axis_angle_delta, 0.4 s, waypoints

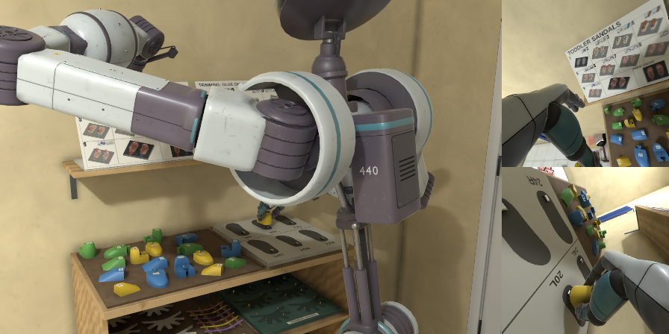R 657 -584 68, 53 -19 -83, 35 94 1, 20, tips 22 29 153, 23 84 155, 9 56 78. L 648 67 520, 0 0 -100, -100 0 0, 119, tips 22 14 152, 30 -130 154, 6 -130 154. Camera -485 877 688, 63 -75 -22, -77 -64 0

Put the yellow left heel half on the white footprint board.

right position: -0.2 0.2 -0.5; rotation: -0.28 0.20 0.94 0.7; gripper: 0.4; thumb: 0.2 2.5 -0.6; index: 0.4 -2.5 -0.7; middle: 0.0 0.0 0.0
left position: 0.0 0.0 0.0
